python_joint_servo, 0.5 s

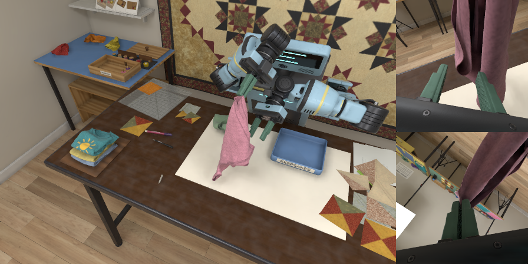R joints 144 -5 -44 62 -153 114 172, 608 -42 445, 82 -17 -55, -32 66 -68, 3. L joints 146 22 -84 108 -121 85 54, 572 21 263, 85 -13 -51, -35 -86 -37, 45. Torso joints 348. Base. Camera 1265 152 900, -65 -35 -68, -46 89 -1
right.servo_j([2.520, -0.093, -0.767, 1.078, -2.664, 1.997, 3.010])
right.gripper.move(0.003)
left.servo_j([2.550, 0.388, -1.459, 1.886, -2.116, 1.488, 0.935])
left.gripper.move(0.045)
torso.move(0.348)
base.move(0.000, 0.000, 0.000)

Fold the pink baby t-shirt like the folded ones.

right.servo_j([2.520, -0.093, -0.767, 1.079, -2.664, 1.996, 3.011])
right.gripper.move(0.006)
left.servo_j([2.500, 0.351, -1.533, 1.764, -2.180, 1.375, 0.839])
